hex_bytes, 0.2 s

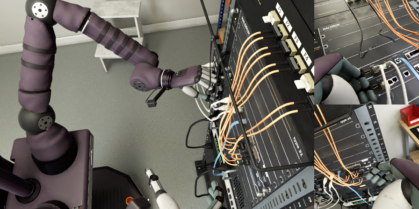R 2 503 132, -2 58 81, 94 28 -18, 114, tips 15 -24 137, 21 109 141, 4 109 141, -13 110 136, -28 111 118. L 124 659 422, 82 47 -33, -48 87 3, 0, tips 12 -31 139, 20 -38 136, 5 -41 133, -12 -42 133, -27 -49 121. Camera 1803, -8 85 53, 100 9 0

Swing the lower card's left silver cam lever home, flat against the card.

8008008008008008000008008008008008008008008008008008008008008008007FA7F381880F7A77D2FFF7F480A80B80C7F3800800800800800800800800800800
